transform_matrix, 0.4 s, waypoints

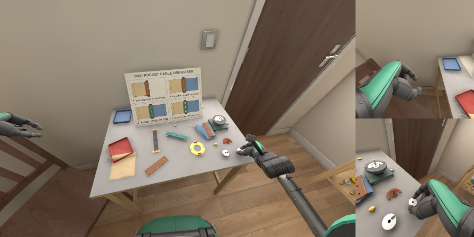R 412 -336 22, 38 28 -88, 61 -79 1, 9, tips 15 30 124, 15 65 125, 6 43 70, -10 40 62, -21 39 56. L 438 486 200, 25 -37 -89, -86 -50 -3, 11, tips 15 -28 125, 15 -65 126, 7 -44 74, -10 -40 66, -21 -39 59. Base. Camera 137 -5 543, 70 -5 -71, -6 -100 1
right matrix: 0.695 0.611 0.379 0.412 0.542 -0.791 0.283 -0.336 0.473 0.009 -0.881 0.022; gripper: 0.009; thumb: 0.015 0.030 0.124; index: 0.015 0.065 0.125; middle: 0.006 0.043 0.070; ring: -0.010 0.040 0.062; little: -0.021 0.039 0.056
left matrix: 0.436 -0.863 0.254 0.438 -0.779 -0.503 -0.374 0.486 0.451 -0.034 -0.892 0.200; gripper: 0.011; thumb: 0.015 -0.028 0.125; index: 0.015 -0.065 0.126; middle: 0.007 -0.044 0.074; ring: -0.010 -0.040 0.066; little: -0.021 -0.039 0.059
base: 0.000 0.000 0.000

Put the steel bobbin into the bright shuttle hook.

right matrix: 0.694 0.612 0.380 0.424 0.543 -0.791 0.283 -0.333 0.473 0.009 -0.881 0.092; gripper: 0.000; thumb: 0.015 0.038 0.122; index: 0.016 0.055 0.122; middle: 0.007 0.043 0.066; ring: -0.010 0.041 0.058; little: -0.021 0.040 0.053
left middle: 0.006 -0.044 0.074
